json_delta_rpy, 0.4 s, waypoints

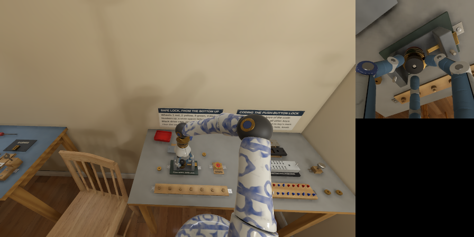R 518 145 72, 0 -1 -100, -87 -50 0, 41, tips 0 -29 147, 24 14 147, -25 14 147. Base. Camera 26 154 804, 77 3 -64, 4 -100 0

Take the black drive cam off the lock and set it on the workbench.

{"arm": {"position": {"x": 0.0, "y": -0.1, "z": -4.2}, "rotation": {"roll": 0.0, "pitch": -0.1, "yaw": 0.0}, "grip": 0.26, "thumb": {"thumb_x": 0.0, "thumb_y": 3.0, "thumb_z": 0.0}, "index": {"index_x": -3.0, "index_y": -1.0, "index_z": 0.0}, "middle": {"middle_x": 3.0, "middle_y": -2.0, "middle_z": 0.0}}}
